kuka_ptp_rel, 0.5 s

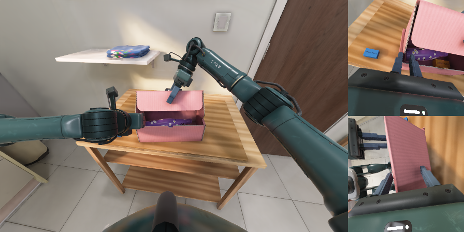R joints 86 9 -59 50 -80 101 -41, 553 -7 201, -23 50 -83, 96 0 -27, 74. L joints 88 47 -89 135 -144 84 86, 471 128 155, 79 -8 -60, -8 -100 2, 18. Torso joints 252. Base. Head -3 39. Camera 115 -4 451, 78 -4 -63, -5 -100 0

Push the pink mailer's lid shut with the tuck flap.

R: PTP_REL {A1 -1.06, A2 1.82, A3 0.01, A4 4.40, A5 -0.82, A6 -1.82, A7 0.99}
R: GRIP(73.6)
L: PTP_REL {A1 -0.38, A2 20.89, A3 0.97, A4 0.08, A5 12.66, A6 -29.24, A7 -24.76}
L: GRIP(33.6)
